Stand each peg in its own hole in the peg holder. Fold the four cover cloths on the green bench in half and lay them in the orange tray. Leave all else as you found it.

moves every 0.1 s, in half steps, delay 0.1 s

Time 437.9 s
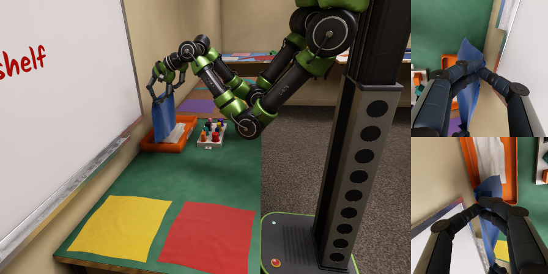C527 R459581544462591513586541470000t500494644i512507646m488507645e556597538 L448581497460592504409460509000t500506643i512492645m488492645e541597463

B499439498
B499446498
B500455499
B500464499
B500474500
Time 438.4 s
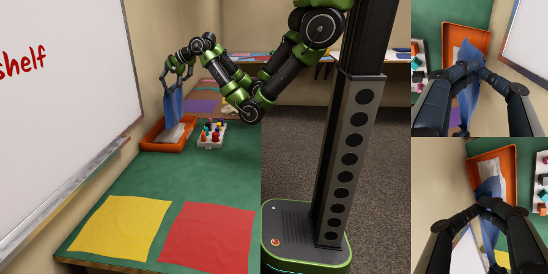C527 R466581575461591513586541469000t500494644i512507646m488507645e563597567 L455581528460592504409460509000t500506643i512492645m488492645e547597493

L501500494 B500486500
hold
hold
hold
hold
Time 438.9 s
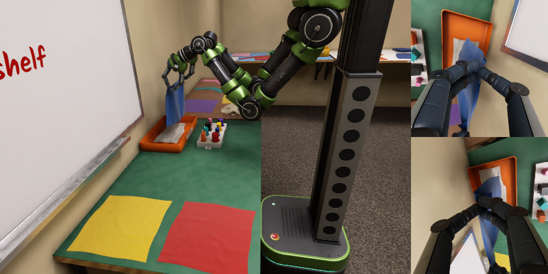C527 R467580581462591513586541469000t500494644i512507646m488507645e565597574 L456581534460592504409460509000t500506643i512492645m488492645e548597499

hold
hold
hold
hold
hold
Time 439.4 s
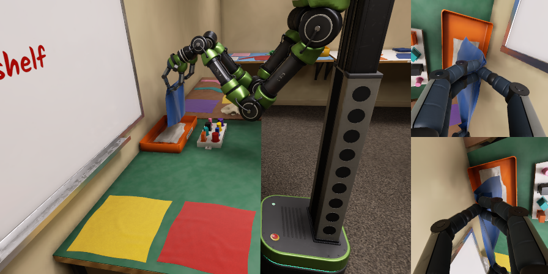C527 R467580581462591513586541469000t500494644i512507646m488507645e565597574 L456581534460592504409460509000t500506643i512492645m488492645e548597499

hold
hold
hold
hold
hold
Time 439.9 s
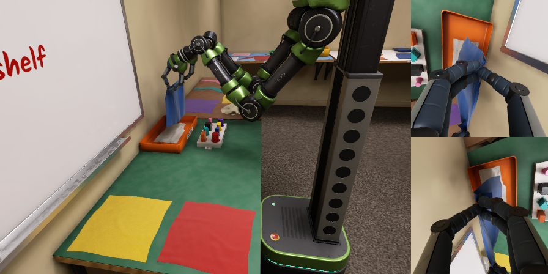C527 R467580581462591513586541469000t500494644i512507646m488507645e565597574 L456581534460592504409460509000t500506643i512492645m488492645e548597499

hold
hold
hold
hold
hold
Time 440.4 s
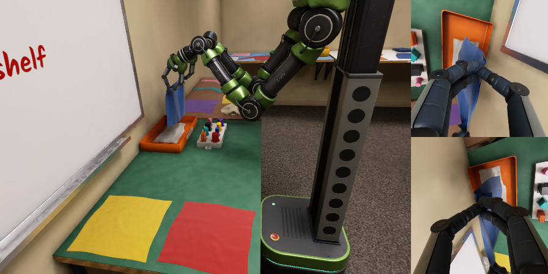C527 R467580581462591513586541469000t500494644i512507646m488507645e565597574 L456581534460592504409460509000t500506643i512492645m488492645e548597499

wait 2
R504504499 L504506499
R504512501 L508514500
R507526503500498500500 L513530501
R509536506500496500500 L517542505500502500500
R512546508 L519554504
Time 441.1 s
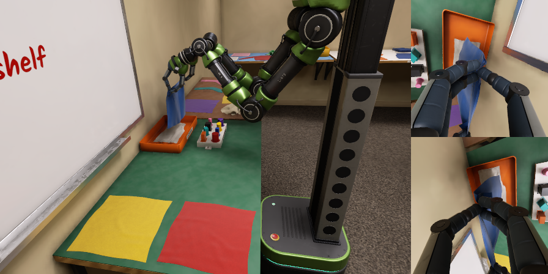C527 R467583581462591513586541470000t500494644i512507646m488507645e566598574 L457584534460592504409460509000t500506643i512492645m488492645e550598499

R512550508500496500500 L522558506
R512552508500496500500 L522560506500502502500
R510552508500496500500 L520558506
R506548509502496500500 L511552506
R498544509 L501546506500502500500
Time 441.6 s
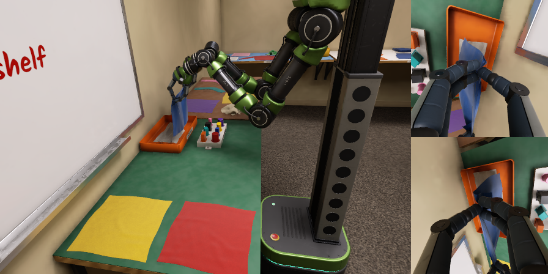C527 R469594583461591512587540472000t500494644i512507646m488507645e573603576 L461596536460591505409459510000t500506643i512492645m488492645e558604495

R489536506 L489540504
R480532504 L480534504
R477530505 L475530505
R475528505 L473530506
R473530506 L469530507
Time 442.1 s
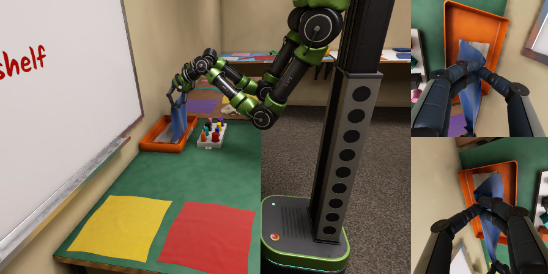C527 R466601584462592512588540473000t500494644i512507646m488507645e575604577 L458604537460592505409460511000t500506643i512492645m488492645e560605494

R471532506 L469530507
R469534507 L467532507
R467534507 L464534506
R467536507 L464536506
R465536507 L462534506
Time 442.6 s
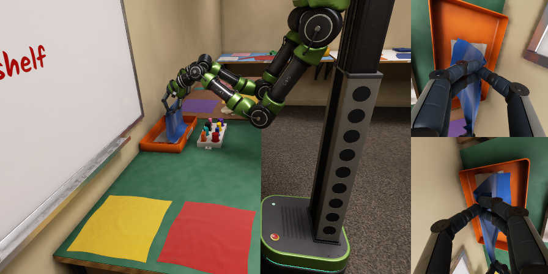C527 R459608586462592512588540473000t500494644i512507646m488507645e574603578 L450611538460592505409460511000t500506643i512492645m488492645e557604494

R467538507 L465534507
R465536507 L465534507
R465534507 L465536507
R465534507 L463534508
R467534507 L463534508
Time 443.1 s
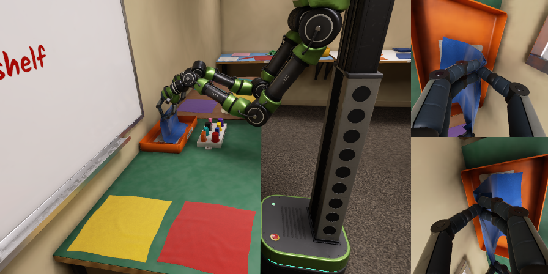C527 R451616587462592512588540473000t500494644i512507646m488507645e570601578 L442619540460592505409460511000t500506643i512492645m488492645e554601495

R467534507 L463532508
R467532507 L462532506
R469532507 L466530505
R475524505 L473524506
R482518504 L482516504
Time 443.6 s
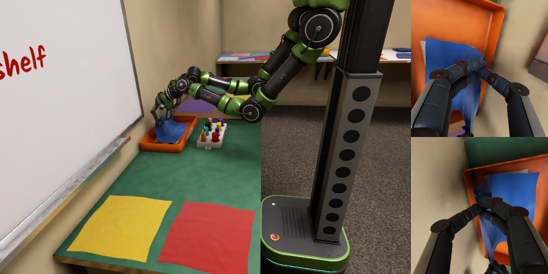C527 R444624589462592512588540473000t500494644i512507646m488507645e566599579 L434626542460592505409460511000t500506643i512492645m488492645e549598497

L490508502
R498502502
hold
hold
hold
hold
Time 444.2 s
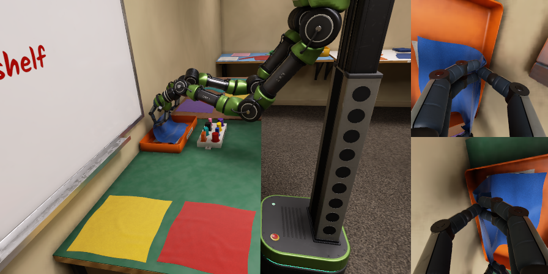C527 R442625589462592512588540473000t500494644i512507646m488507645e564597579 L432628542460591505409460511000t500506643i512492645m488492645e547597498

hold
R502498498
L503498497
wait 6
R506502499500500498500 L504502499500500498500
R510508498497500497500 L506508499499500496500
R514518497496500491500 L510518498498500490500
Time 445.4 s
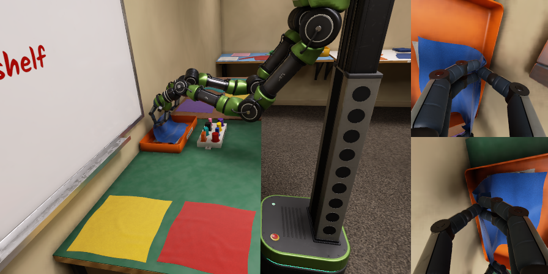C527 R442626589462592512588540473000t500494644i512507646m488507645e564597579 L433628542460592505409460511000t500506643i512492645m488492645e547597498

R518526498495500487500 L511524496497500486500
R522532497495500485500 L513528495499500484500
R524534497494498483500 L515530495498500482500
R525532495494498483500 L519530494498500480500
R527530494494496481500 L521528493498502480500
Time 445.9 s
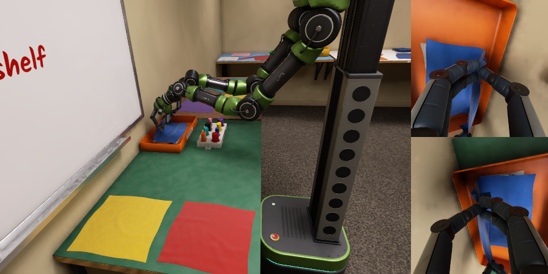C527 R446631589470595509591532472000t500494644i512507646m488507645e564597579 L435633541469595504406468511000t500506643i512492645m488492645e546596498

R529528494494496481500 L521528493498502480500
R529530494494496481500 L523526493498502480500
R527530494496496480500 L521526493498502480500
R525530495496498480500 L523524493496502480500
R523526495496498480500 L519522494496502482500
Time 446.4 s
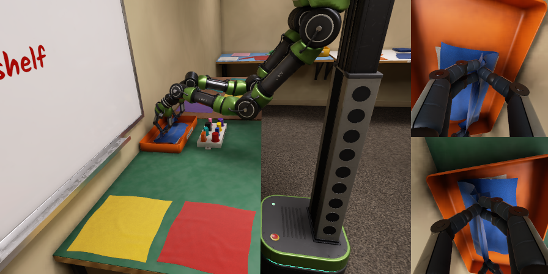C527 R451638587482598504595518474000t500494644i512507646m488507645e564597580 L439639540483598502402482513000t500506643i512492645m488492645e544594498

R522524497494500483500 L517520494496500482500
R518520498495500485500 L513518495499500484500
R516520499495500487500 L511518496499500484500
R512520498497500486500 L509518496499500488500
R508518498498500488500 L507518496498500490500
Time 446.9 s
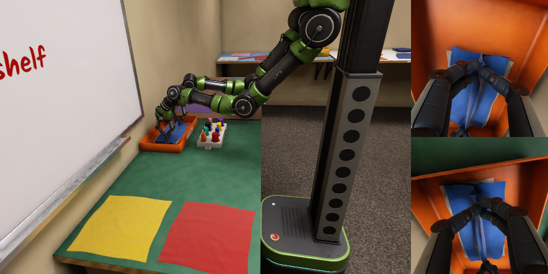C527 R456644586496600501596504474000t500494644i512507646m488507645e562595580 L443644539496600500401496514000t500506643i512493645m488492645e540592499

R504516499 L504516499498500492500
R504512499499500496500 L502512500
R502506502500500498500 L502506500
hold
R502498500
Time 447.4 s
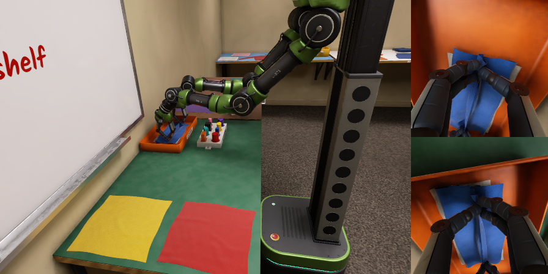C527 R456647586500600500597500474000t500494644i512507646m488507645e560594581 L443647539501600499401501514000t500506643i512493645m488492645e539590499

hold
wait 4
R502500502 L502500498
hold
R502502500 L502502498
R502502500 L502502500
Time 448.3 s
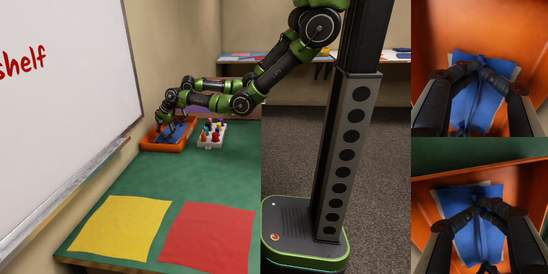C527 R456647586501600500597499474000t500494644i512507646m488507645e560594581 L443648539500600499401501514000t500506643i512493645m488492645e539590499

R502504500 L502504500
L502504500
R502502500 L502504500
R502502500
R504498499t500500499i500499499m500501500 L504496499t500501500i500500499m500500499
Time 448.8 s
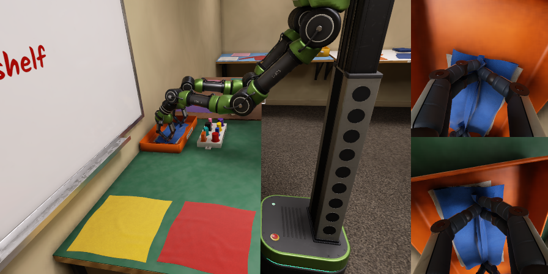C527 R456648586501600500597499474000t500494644i512507646m488507645e560594581 L443649539500600499401501514000t500506643i512493645m488492645e539590499

R504492499t500495501i500504500m500504501 L503490497t500506502i500496501m500496501
R504488499t500490502i500507501m500507502 L503490497t500509502i500493501m500493501
Ri500508501m500507501 L504492499t500509502i500493502
L504494499m500496501
hold
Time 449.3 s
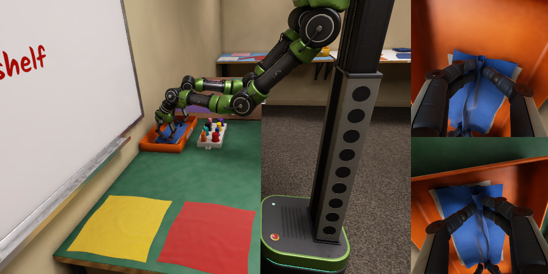C527 R456647586500600500597500474011t500486645i512514646m488514646e560594581 L443648539500600499401500514012t500515645i512486646m488486646e539591499

Ri500501500 L502498500
Rt500497500i500502500m500502500 L502500500t500502500i500497500m500497500
L502502500t500502500
R504500499 L504502499m500498500
R504502499 L504504499
R504504499t500497500i500503500m500503500 L504504499t500503500i500498500m500498500
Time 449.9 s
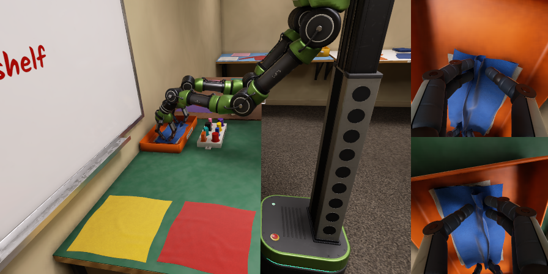C527 R456647586501600500597499474018t500482646i512517647m488517646e560594581 L443648539500600499401501514018t500518646i512483647m488483646e539591499

Rt500498500 Li500498500
R504504499 L504502499t500502500m500498500
L504502499
R504504499t500497500i500502500m500503500 L504504499t500502500i500497500m500497500
Ri500502500
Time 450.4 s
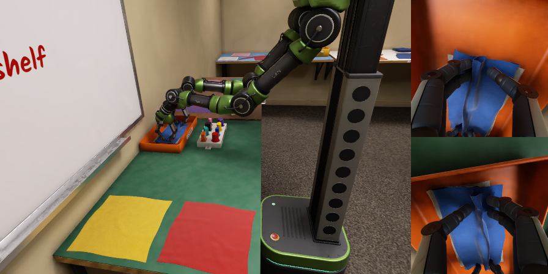C527 R457648586501600500597499474023t500480646i512519647m488519646e560594581 L444649539500600499401501514023t500521646i512481647m488481647e539591499

R504504499t500498500m500502500 L504504499
hold
R504504499t500498500i500503500m500502500 L503504497t500503500i500498500m500497500
Li500498500
R504504499 L503504497t500502500m500498500
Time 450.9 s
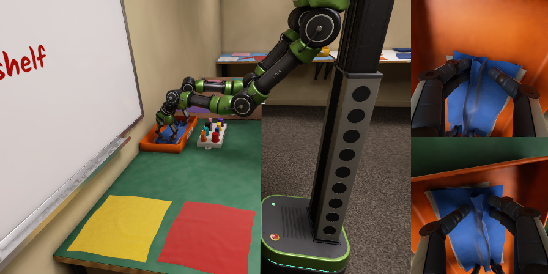C527 R457649586501600500597499474028t500477646i512522647m488522646e561595580 L444650539500600499401500514028t500523646i512478647m488478647e540591499

hold
R504504499t500497500i500502500m500503500 Lt500503500i500497500m500498500
Ri500502500 Lt500504500
L504502499
R502500500 Lt500503500
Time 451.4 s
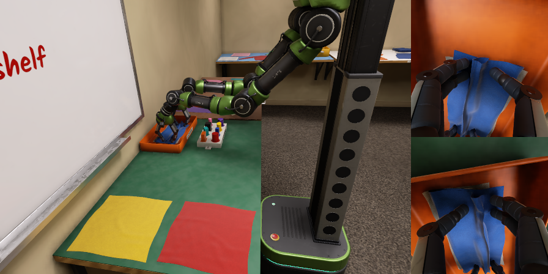C527 R457650586501600500597499474035t500473646i512525647m488525646e561595580 L444650539500600500401500514034t500526645i512475647m488475647e540591499

R502500500
R502502500 Lt500503501
R502502500
R502502500
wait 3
R502496500 L502496500
R502490500 L502490500
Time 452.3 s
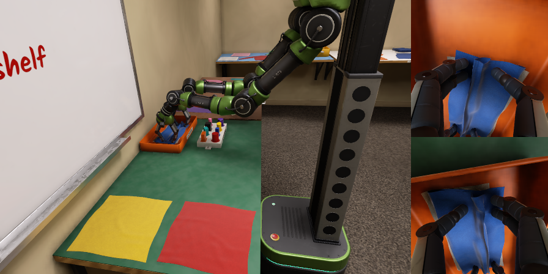C527 R457650586500600500597500474036t500473646i512526647m488526646e561595580 L444650539500600500401500514036t500528645i512474647m488474647e540591499

R500480500 L502482500
R500472500 L500476500i500501500
R498474500 L500478498502500500500t500495499i500503499m500503499
R498482500i500501500 L498484498t500493498i500505499m500504499
R495490503 L498492498t500496500i500503500m500503500
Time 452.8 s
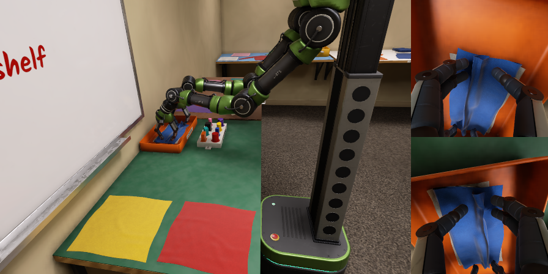C527 R457647586500600500597499474036t500473646i512526647m488526646e561595581 L444647539501600500401501514034t500527645i512476646m488476646e540591499

R493496504 L496494501t500499500i500501500m500501500
R493498504 L496498501t500496499i500503499m500503499
R492498502t500499500m500501500 L496498501t500496500i500504500m500504500
R494498501 Lm500503501
R494498501 L498500500t500497501i500503501m500503501
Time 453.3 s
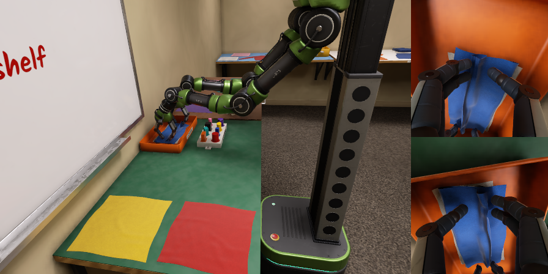C527 R455646587501600500597499474037t500472646i512526647m488526646e559593581 L443647539501600500401501514024t500521645i512480646m488480646e539590499

R496502501 L498504500t500499500i500501500m500501500
R496504501 L498510500t500495499i500504499m500504499
R498506500 L500512500t500499500i500501500m500501500
R500504500 L502512500t500496499i500503499m500503499
L502508500t500501501i500499501m500500501
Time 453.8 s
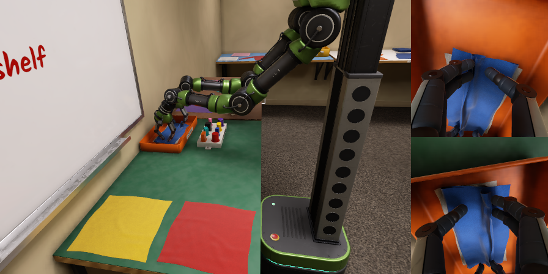C527 R454647587501600500597499474038t500472646i512526647m488527646e558592581 L442649539501600500401501514017t500517645i512483646m488483646e538590499

hold
Lt500502501m500499501
hold
Lm500499500
hold
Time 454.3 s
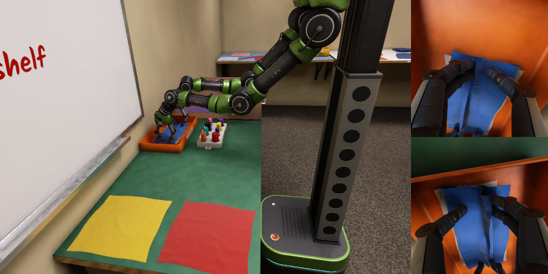C527 R454648587501600500597499474038t500472646i512526647m488527646e558592581 L442650539501600500401501514018t500518646i512483647m488483647e538590499

Lm500499500
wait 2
L502500498
L502502498
hold
L502502500
L502502500t500499500i500501500
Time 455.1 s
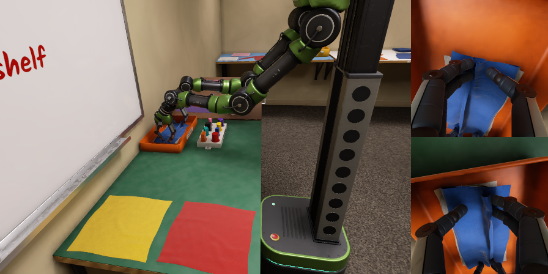C527 R454648587501600500597499474038t500472646i512526647m488527646e558592581 L442650539501600500401501514019t500518646i512483647m488482647e538590499

Lt500497499i500502499m500502499
Lt500494498i500505499m500504499
Lt500493497i500506498m500506498
L502500500
L502500500
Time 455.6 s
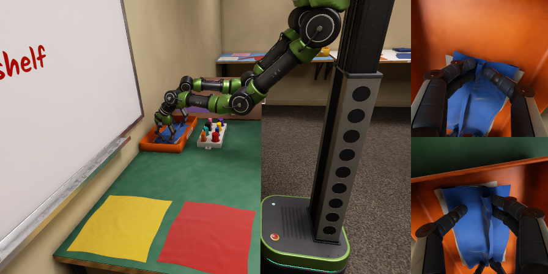C527 R454648587501600500597499474038t500472646i512526647m488527646e558592581 L442650539501600500401501514010t500513644i512486646m488485645e538590499

L502500500t500499500
L502500500m500501500
hold
L502502500
Lm500500501
Lt500501501i500500501
Lm500499501
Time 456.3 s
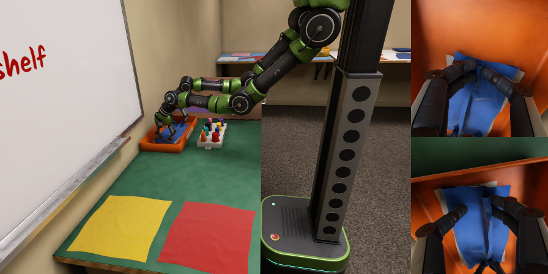C527 R454647587501600500597499474038t500472646i512526647m488527646e558592581 L442651539501600500401501514006t500511643i512488645m488488645e538589499

Lt500498500i500502500m500501500
Lt500497499m500502500
Lt500497499i500503499
L504500499t500497499
Lm500502500
hold
L502502498i500502500m500502500
Lt500498500
hold
Lm500502500
Lt500497499i500502499m500503499
L504500499
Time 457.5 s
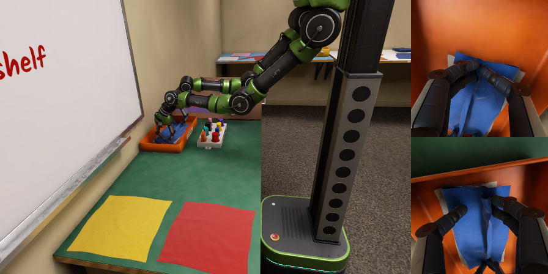C527 R454647587501600500597499474038t500472646i512526647m488527646e558592581 L442651539501600500401501514001t500509644i512491645m488490645e538589499

hold
L504500499i500502500
hold
hold
L502494500
L502492498
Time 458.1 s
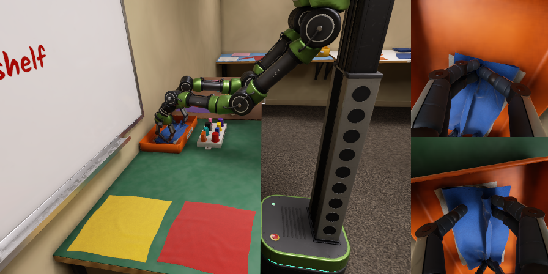C527 R454647587501600500597499474038t500472646i512526647m488527646e558592581 L442651539501600500401501514000t500508643i512492645m488491645e538590499

L502484498
L502478500m500502500
L502472500t500499500i500502500
L504470501
L502470500t500498500
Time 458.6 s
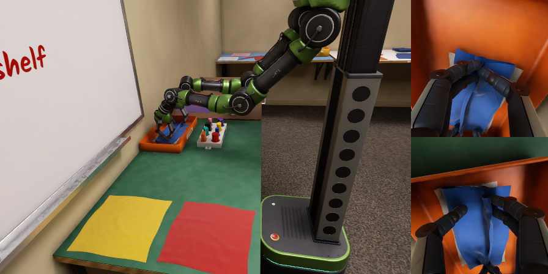C527 R454647587501600500597499474038t500472646i512526647m488527646e558592581 L442647539501600500401501514000t500506643i512493645m488493645e538590499

L502472500i500502499m500502499
L502476500
L502480500t500498499
L502486500m500502500
hold
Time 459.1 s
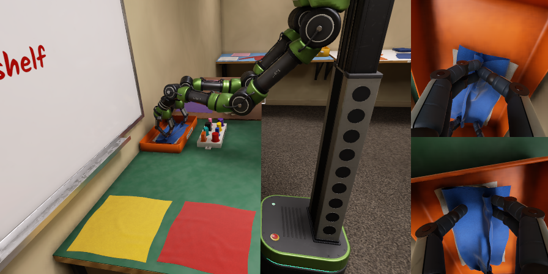C527 R454648587501600500597499474038t500472646i512526647m488527646e558592581 L442642539501600500401501514000t500506643i512494645m488493645e538590499

hold
hold
L502498500498500502500
hold
hold
L504498499500500500500
